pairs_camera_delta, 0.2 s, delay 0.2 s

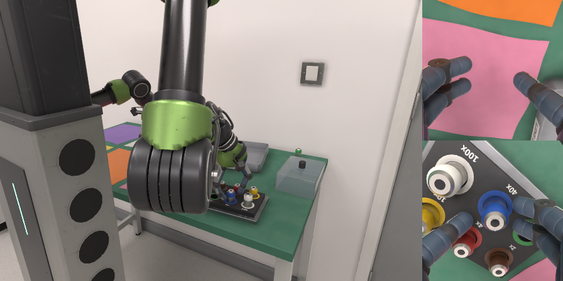R 58 149 789, 2 94 33, -94 13 -31, 38, tips 0 -28 145, 12 27 147, -12 27 146. L -208 11 1003, 0 94 34, 41 -31 86, 39, tips 0 29 145, 12 -27 146, -12 -28 146. Base. Camera 469, 0 -94 -35

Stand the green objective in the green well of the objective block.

R: position x=+6 y=-42 z=-7 rotation rx=+0.8 ry=-0.3 rz=+0.8 grip=+1 thumb thumb_x=+0 thumb_y=+0 thumb_z=+0 index index_x=+0 index_y=+0 index_z=+0 middle middle_x=+0 middle_y=+0 middle_z=+0 | L: position x=+0 y=+0 z=+0 grip=+1 thumb thumb_x=+0 thumb_y=+1 thumb_z=+0 index index_x=+0 index_y=+0 index_z=+0 middle middle_x=+0 middle_y=+0 middle_z=+0
